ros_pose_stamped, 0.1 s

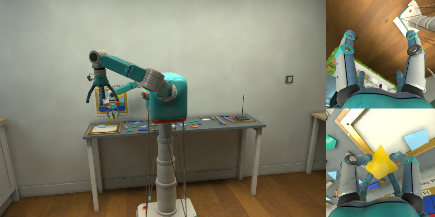R 403 -522 117, -1 -1 -100, 15 -99 1, 52, tips 0 -33 123, 34 0 123, 0 33 123, -34 0 123. L 389 428 485, 0 0 -100, 0 -100 0, 126, tips 0 73 123, 73 0 123, 0 -73 123, -73 0 123. Base. Camera 267 1591 738, -15 -95 -26, -99 16 -2
right_pose: {position: {x: 0.4033, y: -0.5221, z: 0.1172}, orientation: {x: 0.997, y: 0.075, z: -0.005, w: 0.004}}
right_gripper: {position: 0.0520}
right_thumb: {thumb_x: 0.0000, thumb_y: -0.0325, thumb_z: 0.1226}
right_index: {index_x: 0.0341, index_y: 0.0000, index_z: 0.1230}
right_middle: {middle_x: 0.0000, middle_y: 0.0328, middle_z: 0.1228}
right_ring: {ring_x: -0.0338, ring_y: 0.0000, ring_z: 0.1226}
left_pose: {position: {x: 0.3888, y: 0.4283, z: 0.4847}, orientation: {x: 1.000, y: 0.000, z: -0.001, w: 0.000}}
left_gripper: {position: 0.1261}
left_thumb: {thumb_x: 0.0000, thumb_y: 0.0727, thumb_z: 0.1231}
left_index: {index_x: 0.0728, index_y: 0.0000, index_z: 0.1231}
left_middle: {middle_x: 0.0000, middle_y: -0.0728, middle_z: 0.1231}
left_ring: {ring_x: -0.0728, ring_y: 0.0000, ring_z: 0.1231}
base: {forward: 0.0000, left: 0.0000, turn_left: 0.000}

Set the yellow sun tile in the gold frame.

right_pose: {position: {x: 0.4022, y: -0.5230, z: 0.1109}, orientation: {x: 0.997, y: 0.075, z: -0.005, w: 0.004}}
right_gripper: {position: 0.0371}
right_thumb: {thumb_x: 0.0000, thumb_y: -0.0218, thumb_z: 0.1190}
right_index: {index_x: 0.0191, index_y: -0.0020, index_z: 0.1190}
right_middle: {middle_x: 0.0000, middle_y: 0.0179, middle_z: 0.1183}
right_ring: {ring_x: -0.0198, ring_y: -0.0020, ring_z: 0.1186}
left_pose: {position: {x: 0.3888, y: 0.4283, z: 0.4847}, orientation: {x: 1.000, y: 0.000, z: 0.000, w: 0.000}}
base: {forward: 0.0002, left: 0.0000, turn_left: 0.000}
